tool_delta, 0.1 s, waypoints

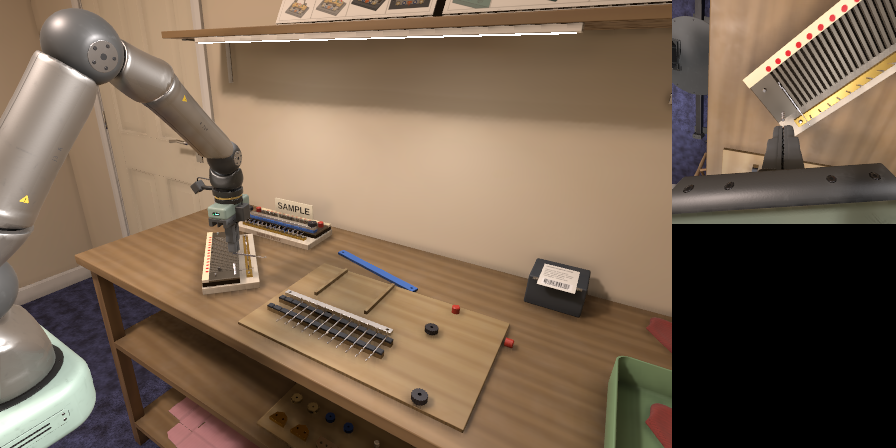R -250 428 887, 0 100 0, 30 0 96, 1. Base. Camera 1343, 0 38 92, 100 0 0

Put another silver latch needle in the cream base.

R546511502500500448499 B500499500
